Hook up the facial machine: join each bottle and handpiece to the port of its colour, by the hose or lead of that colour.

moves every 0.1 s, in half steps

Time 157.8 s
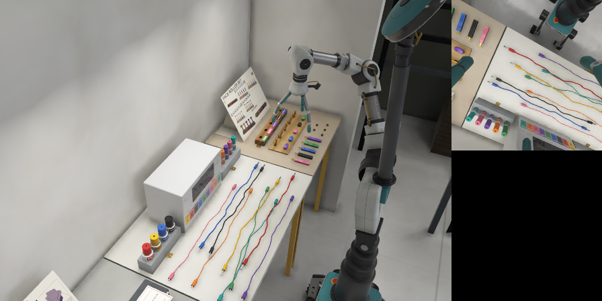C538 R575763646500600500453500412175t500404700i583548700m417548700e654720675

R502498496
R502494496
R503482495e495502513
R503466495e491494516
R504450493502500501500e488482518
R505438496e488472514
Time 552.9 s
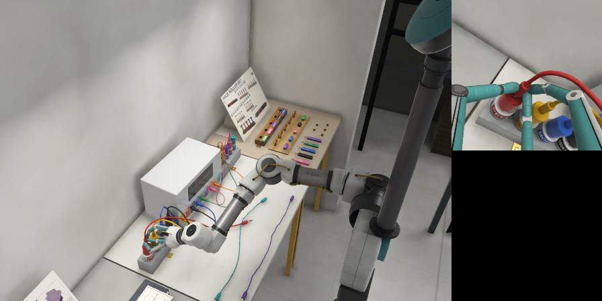C538 R419830530428555541546494589005t500481697i505502700m499502698e539757554

R503534495500520496500i458477473
R504530505500492496500
R503522515502468496500e523488558
R505514516502460496500e530484571
R504512509501480498500e512494532
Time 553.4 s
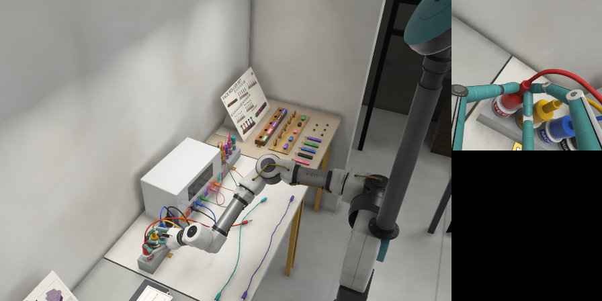C538 R419832530425556535538494592006t500481697i507502701m501502698e540758555

R502510501501508498500e493504483
R503502495501518498500
R501494494502516496500
hold
R501494498
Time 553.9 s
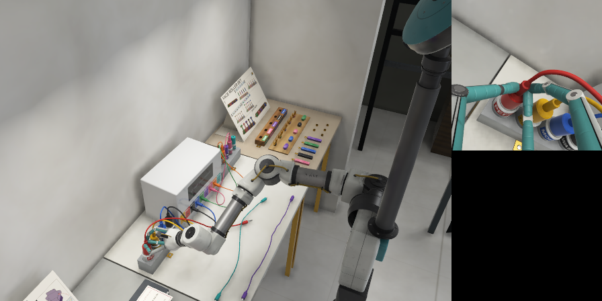C538 R419832530428557540544493590005t500482697i506502701m501502698e539757553

hold
hold
hold
R503496499500500500500
Rt500498499i487494493m505495497
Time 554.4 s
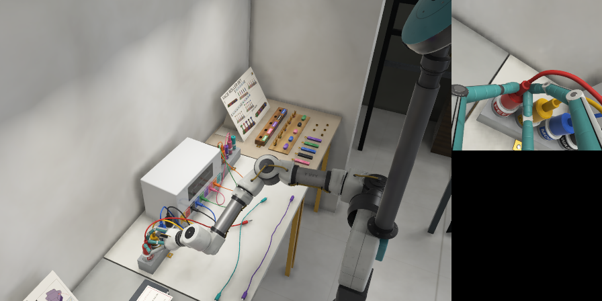C538 R419832530428557540544493589005t500481697i506502701m500502698e539757553

Rt500488500i499501498m494501501
Rt500488500i499502499
Rt500487500
Rt500495502m500501501
R500498496t500500502
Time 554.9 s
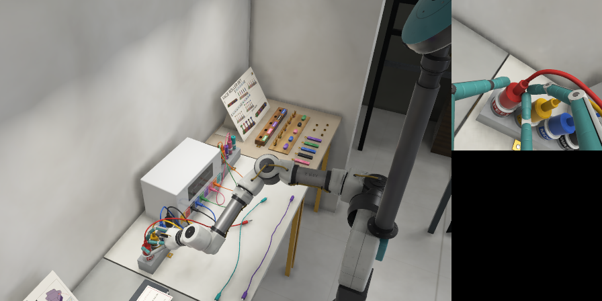C538 R419832530428557540544493589020t500465698i506504700m494503700e539756553

hold
Rt500501501
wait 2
R524490486
R548480474
R575468458495506502500
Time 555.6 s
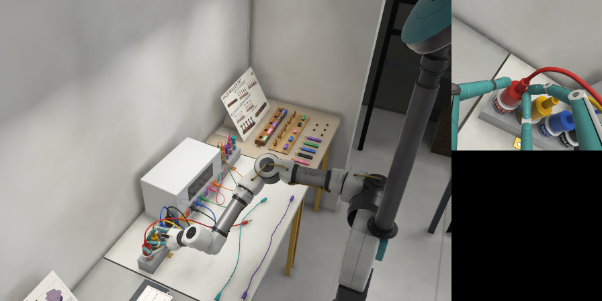C538 R422831529428557540544493589019t500467699i506504700m494503700e539755554

R592462452486514504500
R593464450467532510500
R586468453446552516500
R580472466432568520500
R576474477424576523500
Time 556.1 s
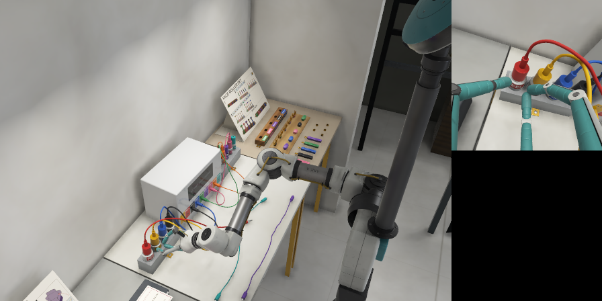C538 R439825520433562541563518576019t500467699i506504700m494503700e542755559

R578474494426580524500
R583474511428584525500
R590474526430588524500
R593472539432590525500
R592474545437592525500
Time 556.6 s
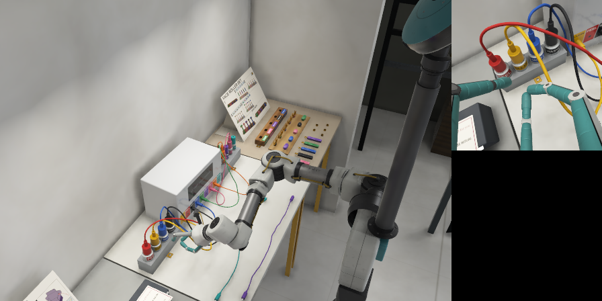C538 R456821523446573542583554513019t500467699i506504700m494503700e547764568

R588474547439594524500e541544547
R585476548442596523500e536510547
R583476549446598523500e533462552
R580478550449600523500e535424557
R577482551454602523500e536402556
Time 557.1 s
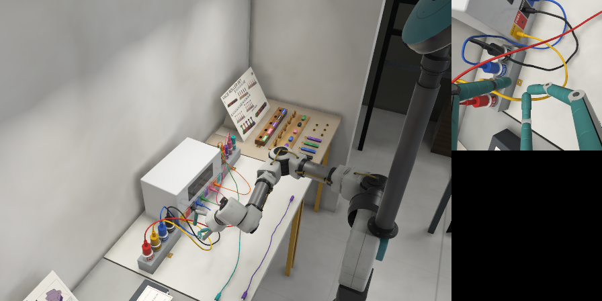C538 R474817533460582541557557441019t500467699i506504700m494503700e555764578

R573488555456604522500e539408550
R568496559458606523500e544440549
R562502565461606522500e550456550
R557508572464608521500e551484548
R550514575468608521500e552504546
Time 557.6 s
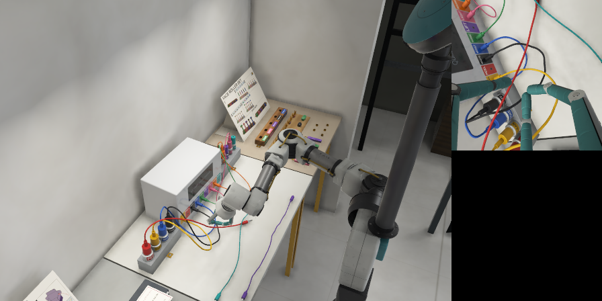C538 R488817545475589539493539408019t500467699i506504700m494503700e563751588

R546520579472610519500e549506540
R542524582476610519500e546500536
R539526583479612518500e545504534
R539528583483612518500e547514535
R540528585488612518500e546522532
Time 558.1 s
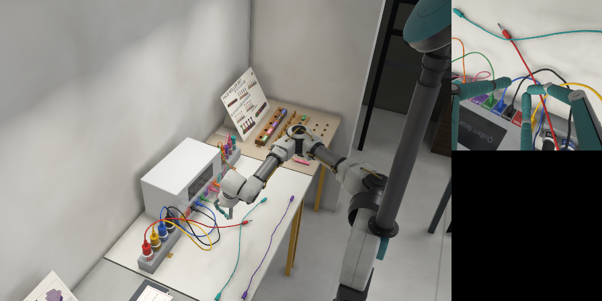C538 R498823562492593536426519435019t500467699i506504700m494503700e573752595

R540528585491612516500e542526527
R540528585496614516500e541526525
R539530583499614515500e536512522
R538532582503614515500e529498518
R536536576507614513500e526502514
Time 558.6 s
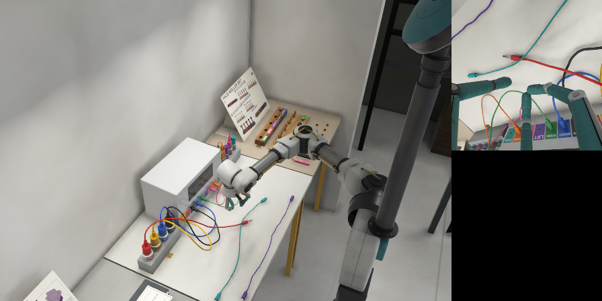C538 R506829579509594532400507505019t500467699i506504700m494503700e580756600

R536542572508610511500e521510511
R538560568509588509500
R543582564506560506500
R541596554504532505500
R535598540
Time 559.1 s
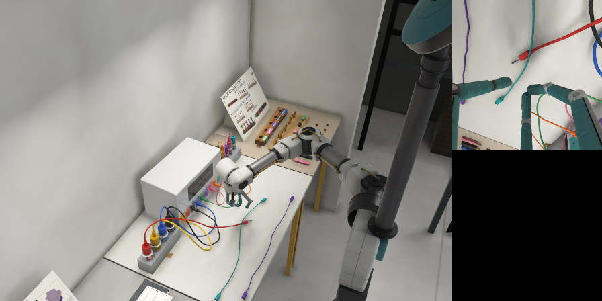C538 R515842592520594527418501558019t500467699i506504700m494503700e586760603

R528586524
R521570516
R514544508500500500500
R508522502
hold
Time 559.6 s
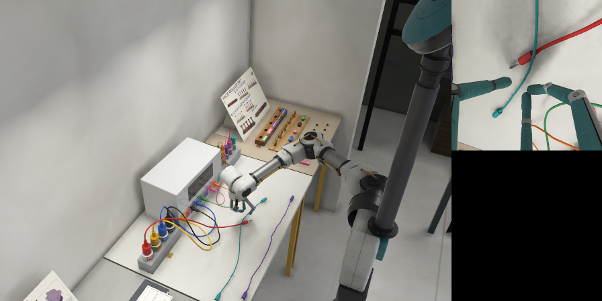C538 R519855596520594527420500560019t500467699i506504700m494503700e589767604

hold
hold
hold
R504512505
R508528511e504506500
R512542516
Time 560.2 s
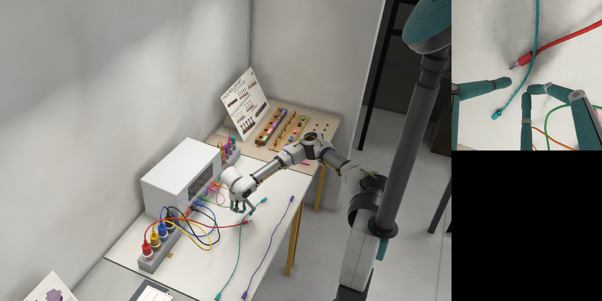C538 R519858597520594527420500559019t500467699i506504700m494503700e590767604

R513546518
R512544516
R509536512
R506522506
hold
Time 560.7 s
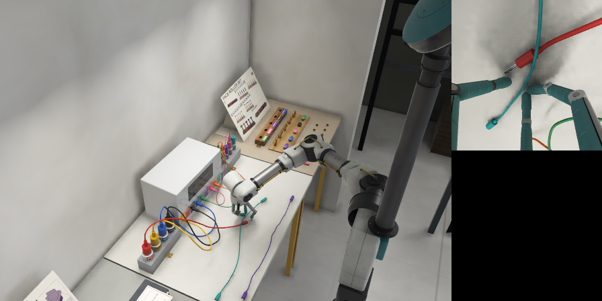C538 R521866600520594527420500559019t500467699i506504700m494503700e591770604

R503502499
hold
Ri500499499
hold
hold
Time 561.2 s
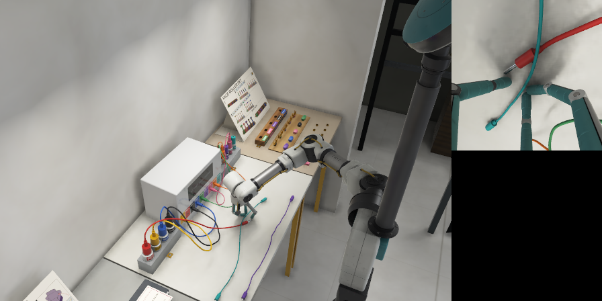C538 R521866601520594527420500559018t500467699i505503699m494503700e591770604

Ri501499500
Rt500512501i500500501
Rt500508502
Rt500509502i500500502
Rt500510501i501501502
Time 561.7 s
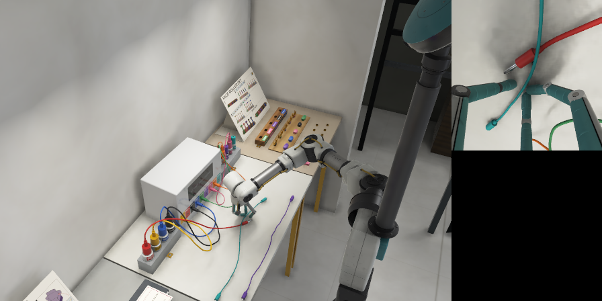C538 R521866600520594527420500559011t500477701i505503700m494503700e591770604

hold
Rt500512499
Rt500513498i502501500
Rt500514497i502501499
Rt500506498
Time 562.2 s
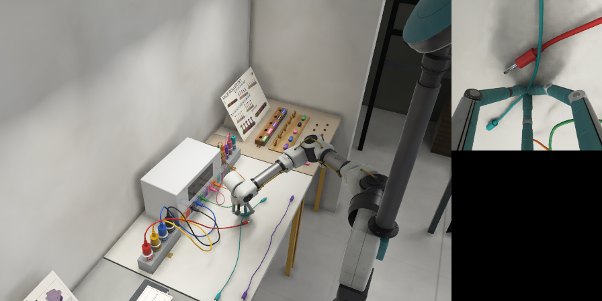C538 R521866600520594527420500559002t500493701i505505699m494505700e591770604

Ri503500499
Rt500504497i503498499
Rt500505496i502496500
Rt500504497i501495501
Rt500502500i499494503
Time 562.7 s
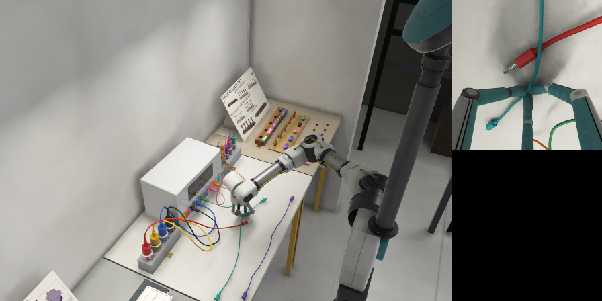C538 R521866601520594527420500559002t500493698i506503699m495505700e591770604

Rt500501501i497493502
Ri497494502
Ri497496500
Ri498499498
Ri501503497
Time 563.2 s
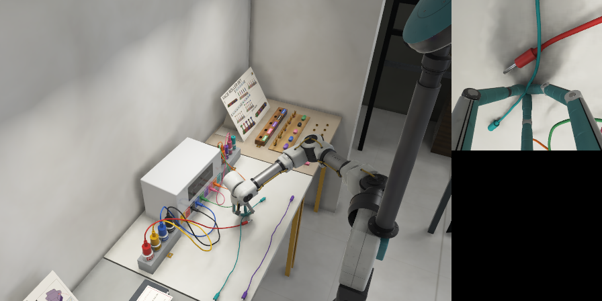C538 R521866600520594527420500559001t500491700i504501700m494505700e591770604

R504494497i505506498
R505472496i505507498
R510450490i504506499
R520434479i499499501
R534434466i497496501
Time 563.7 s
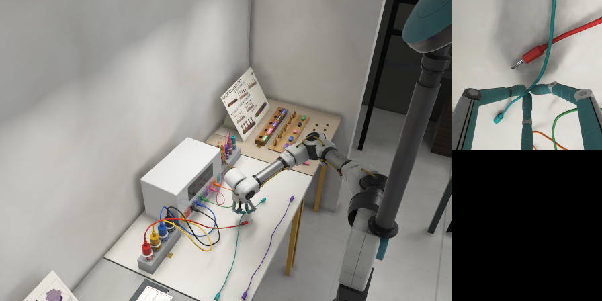C538 R523860599520594527420500559005t500492700i509507699m494505700e593768605

R550448459
R562470449i498497500e539484516
R568492446
R569510444
R564530448
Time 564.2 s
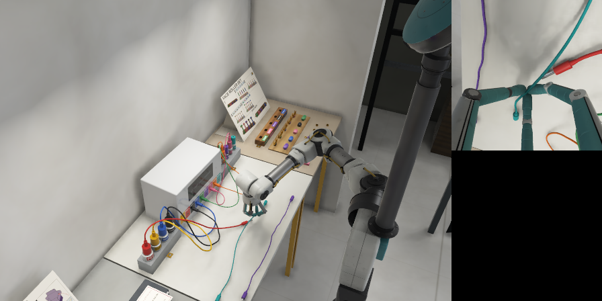C538 R535856590520594528419500559002t500492700i506504699m494505700e600766608

R554544454
R542550464
R529546472
R516530483
R507514490
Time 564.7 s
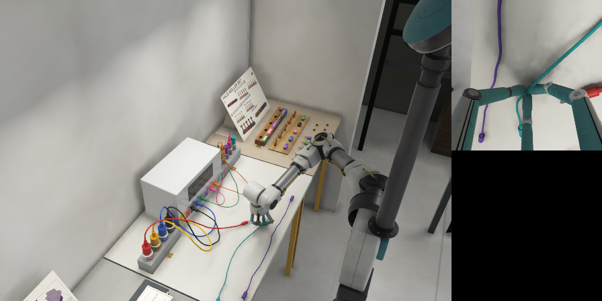C538 R542865584520594527420500559002t500492700i506503699m494505700e603770608

hold
hold
hold
hold
Rt500492499
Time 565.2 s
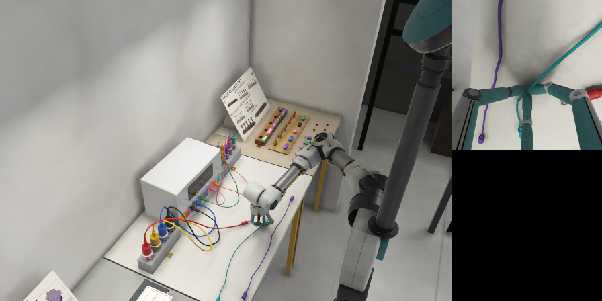C538 R542865584520594527420500559003t500492700i506503699m494505700e603771608

hold
Rt500490499
Rt500488500
Rt500487500
Rt500490501
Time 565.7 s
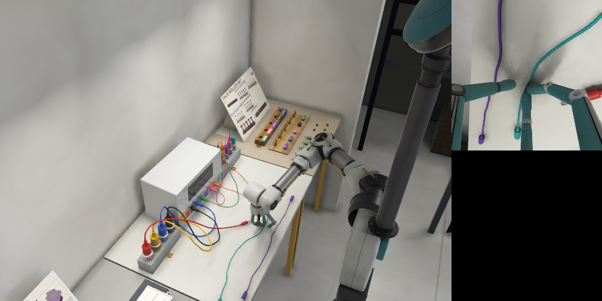C538 R542865584520594527420500559015t500472699i506503699m494503700e603771608

hold
hold
Rt500499500
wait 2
R491486504
R479470509
R463448514
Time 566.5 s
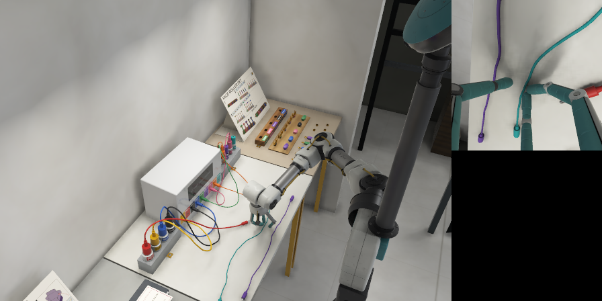C538 R541864585520594527420500559017t500469700i506503699m494503700e603770608

R454434514e476468498
R452428513
R456430510
R469448506
R483470502
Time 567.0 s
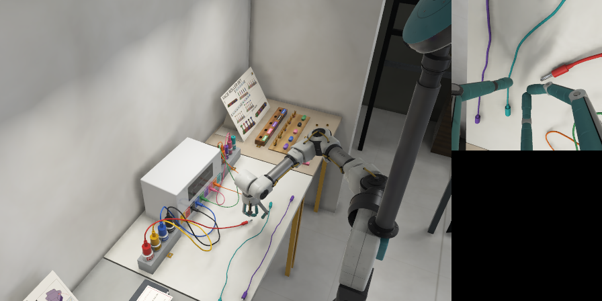C538 R532851587520594527420500559017t500469700i506503699m494503700e598764607

hold
hold
hold
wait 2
R488490496503508499500
R475482496506516497500
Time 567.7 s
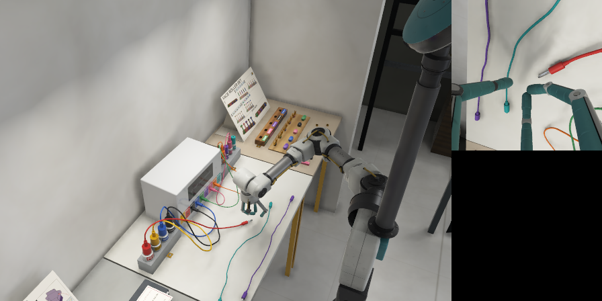C538 R531850588521594527420500560017t500469700i506503699m494503700e597764607

R463478493509526496500
R455480494512532495500
R452490492513536493500
R449502493514540494500e419492461
R446520494514542494500e417494455
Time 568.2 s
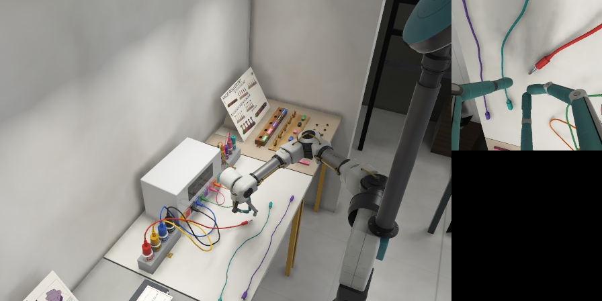C538 R523848587530591528434498575017t500469700i506503699m494503700e584764602

R446534496514542494500e414498449
R452544497514538496500
R459546496514534496500
R468540496511528497500
R477532497508522498500
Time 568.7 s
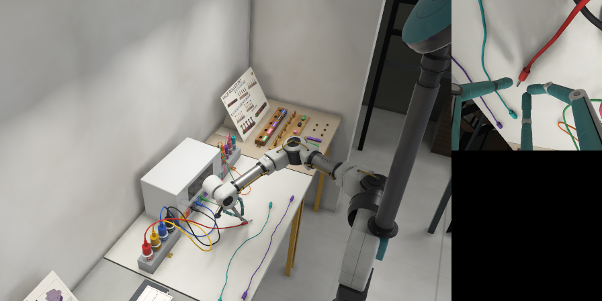C538 R514855587541587527456493589017t500469700i506503699m494503700e570766592

R486518497
R495508497
R499500497502502501500
hold
hold
hold
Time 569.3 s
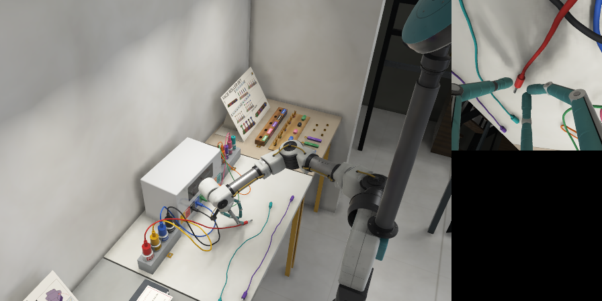C538 R513858587543586527461491592017t500469700i506503699m494503700e567768589

R507508499500494500500
R512520502500488500500
R520532504500482500500
R522538505500480500500
R519538503500484500500
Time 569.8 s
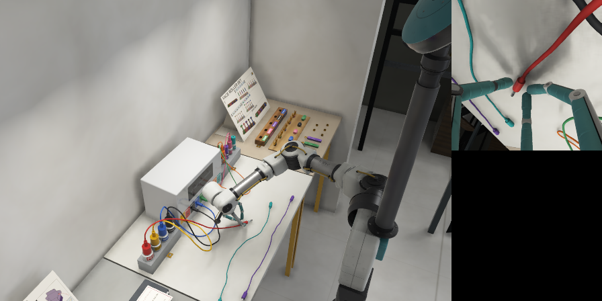C538 R515863588541586530453491588017t500469700i506503699m494503700e569770591

R512534502
R505522498
R503512499500498500500
hold
hold
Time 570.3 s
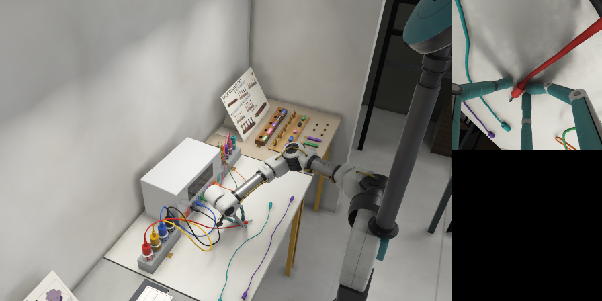C538 R516866588540586531450492586017t500469699i506503699m494503700e570772591

Rt500498501
hold
Rt500502500i498499500m504498499
Rt500504500i496498500
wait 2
Rt500504501
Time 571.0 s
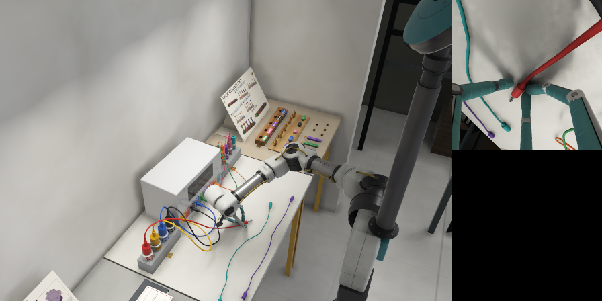C538 R516866588540586531450492586014t500470699i505502700m495502700e570772591

hold
Rt500505500
R502506501t500506500
hold
Rt500505500
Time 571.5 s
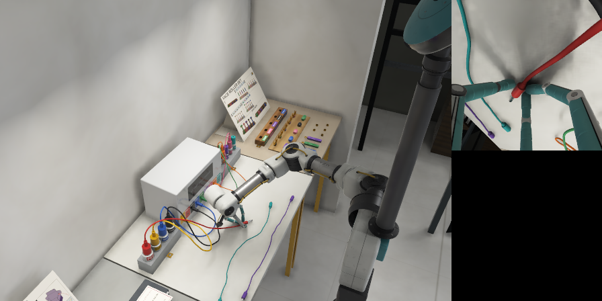C538 R516866588540586531450493586012t500474700i505502700m495502700e570772591

Rt500506500
hold
R502504501t500506500
R502498501t500506498i492497497m508496497
R502490501504498502500t500518494i477488489m523488489
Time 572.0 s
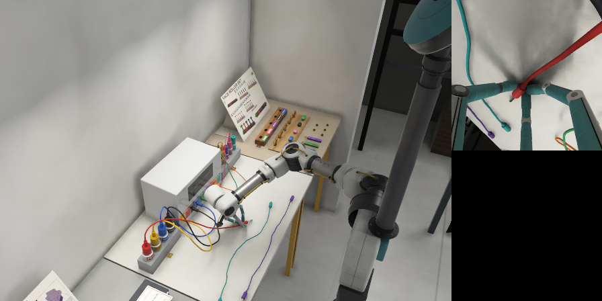C538 R516866588540586531450492586009t500478699i504502700m495502700e570772591

R502476501502492501500t500529489i464480478m536480478
R504458497502482501500t500528489i464480477m537480477
R503440495501470498500t500520493i471484484m529484484e512464516
R505430491501462498500e515454519
R504418493502456496500
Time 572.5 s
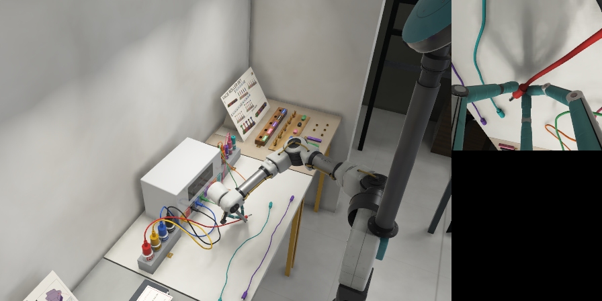C538 R516857589534586538437492577006t500480698i503502699m496502700e572767594

R506414494502452496500
R504408493502450496500
R504408493501448498500e526432523
R502412492501448498500e520424518
R499418490502448496500e522426514
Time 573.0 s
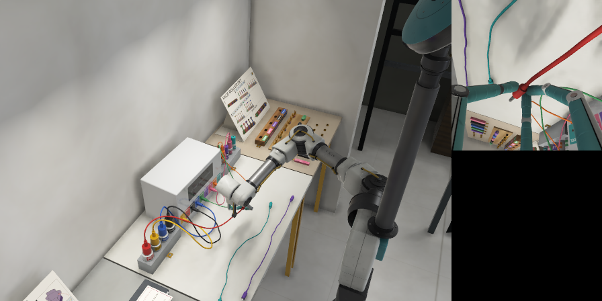C538 R516840589520585548414492550006t500480698i503502699m496502700e577755598

R491428486500448496500e518442512
R482436483500450496500
R473450479500450496500
R463458476502448496500
R455472469502448496500
